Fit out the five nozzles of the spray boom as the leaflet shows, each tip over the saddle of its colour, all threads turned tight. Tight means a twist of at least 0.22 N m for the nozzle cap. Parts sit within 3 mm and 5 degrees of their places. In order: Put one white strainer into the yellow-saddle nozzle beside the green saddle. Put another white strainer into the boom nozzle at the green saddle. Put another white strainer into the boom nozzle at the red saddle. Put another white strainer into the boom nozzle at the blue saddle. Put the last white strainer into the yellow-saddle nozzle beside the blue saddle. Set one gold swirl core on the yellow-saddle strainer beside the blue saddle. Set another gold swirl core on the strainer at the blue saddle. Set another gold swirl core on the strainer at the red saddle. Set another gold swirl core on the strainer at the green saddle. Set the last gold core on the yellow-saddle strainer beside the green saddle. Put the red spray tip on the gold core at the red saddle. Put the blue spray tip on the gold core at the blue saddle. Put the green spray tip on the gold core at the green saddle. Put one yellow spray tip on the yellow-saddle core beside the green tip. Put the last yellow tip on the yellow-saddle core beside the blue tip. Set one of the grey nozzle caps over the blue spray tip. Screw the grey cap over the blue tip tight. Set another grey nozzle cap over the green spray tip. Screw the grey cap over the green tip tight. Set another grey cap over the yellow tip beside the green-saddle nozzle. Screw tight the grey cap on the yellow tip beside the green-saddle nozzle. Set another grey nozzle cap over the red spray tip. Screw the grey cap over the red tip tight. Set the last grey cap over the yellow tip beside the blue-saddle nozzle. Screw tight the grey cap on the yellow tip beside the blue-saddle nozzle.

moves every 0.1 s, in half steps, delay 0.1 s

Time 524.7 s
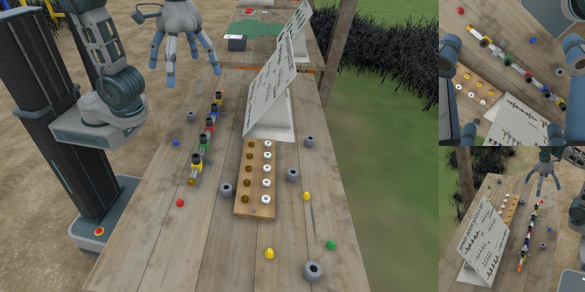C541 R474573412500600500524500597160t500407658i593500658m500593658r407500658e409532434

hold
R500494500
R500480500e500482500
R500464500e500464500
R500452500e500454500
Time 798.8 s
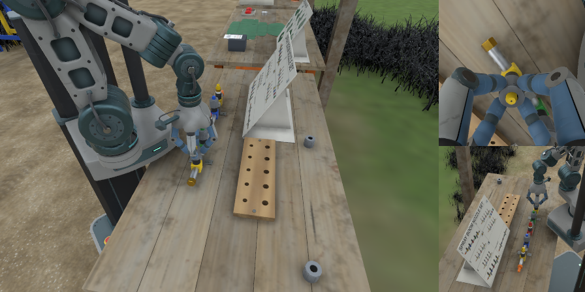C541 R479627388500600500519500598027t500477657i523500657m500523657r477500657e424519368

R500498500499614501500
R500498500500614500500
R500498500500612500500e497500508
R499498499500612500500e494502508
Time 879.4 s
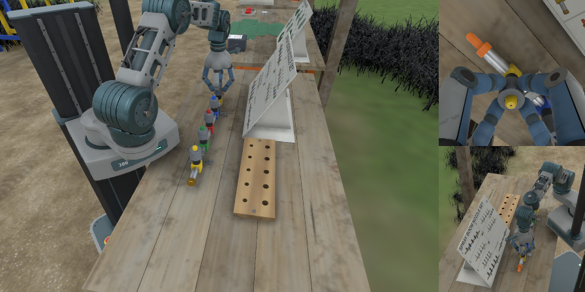C541 R495628487500600500486500401031t500475657i524500657m500525658r474500658e464543425

hold
R500500500
Ri502500500m500502500
R500500500500492500500i502500500
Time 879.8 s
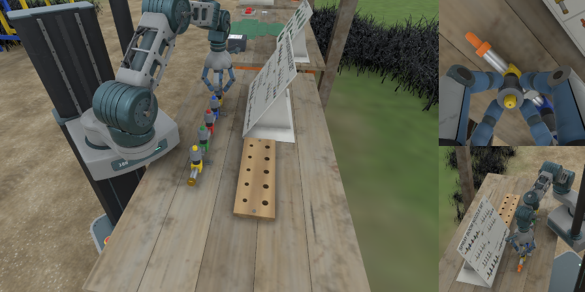C541 R495628487500600500486500401037t500472657i527500657m500528658r471500658e464543425

R500500500500454500500t500499500i502500500
R500500500500414500500
R500500500500392500500
R499500501500388500500e500502503
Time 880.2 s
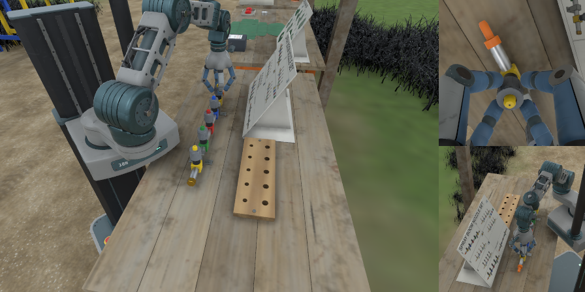C541 R496628487500600500536500407039t500471657i529500657m500529658r471500658e465542425

R500500500500386500500
R500500500500386500500
R500500500500388500500
R500498500500388500500
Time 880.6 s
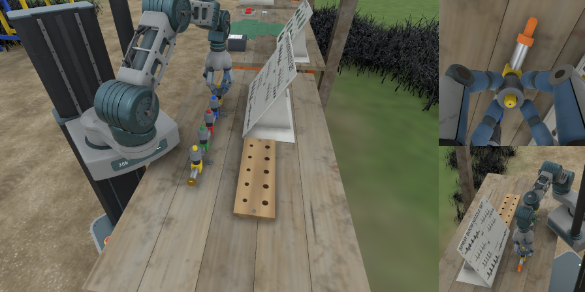C541 R496628487500600500592500461039t500471657i529500657m500529658r471500658e465542425

R499498499500388500500e499500499
R499500499500388500500
R500500500500388500500
R500500500500386500500
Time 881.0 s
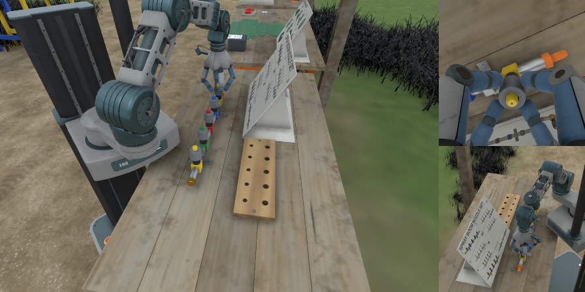C541 R495628487500600500592500539039t500471657i529500657m500529658r471500658e465542425

R500500500500386500500
R500500500500388500500
R500500500499388501500e500504500
R500500500499388501500
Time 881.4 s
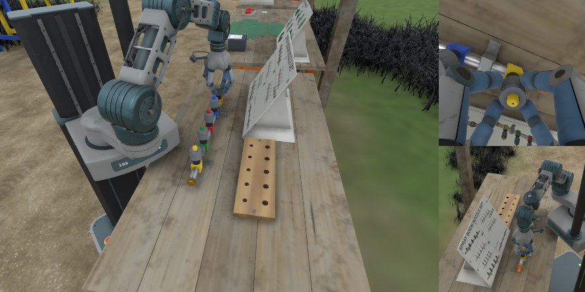C541 R496628487500600500535500594039t500471657i529500657m500529658r471500658e465541425

R500500500500388500500
R500500500501386499500
R500500500500386500500
R499498499500388500500
